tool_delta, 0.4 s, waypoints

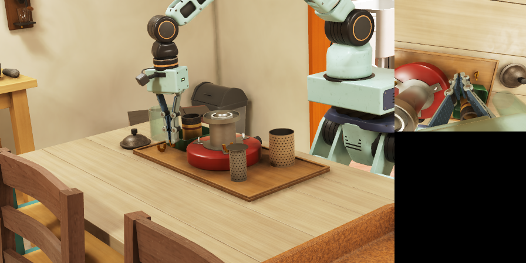R -98 483 1582, 1 100 -1, -86 1 51, 3. Base. Camera 547, -2 29 96, 100 7 0

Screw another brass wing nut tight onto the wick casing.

R499494459502501393497 B500500500
